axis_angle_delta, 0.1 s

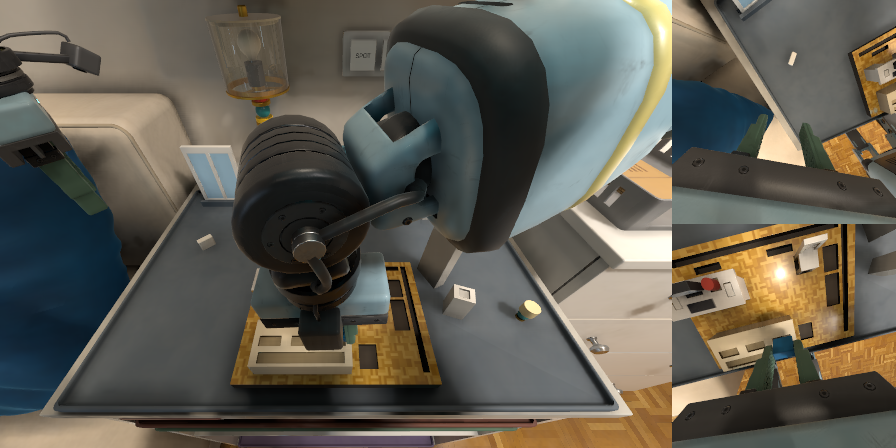R 336 3 96, 0 -9 -100, 0 -100 9, 27. L 473 323 196, 1 -1 -100, -68 -74 0, 45. Base. Head 0 45. Camera 223 0 391, 71 0 -71, 0 -100 0

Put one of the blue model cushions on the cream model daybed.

right position: 0.0 0.0 -0.4; gripper: 2.4
left position: 0.0 0.0 0.0
base: 0.0 0.0 0.0
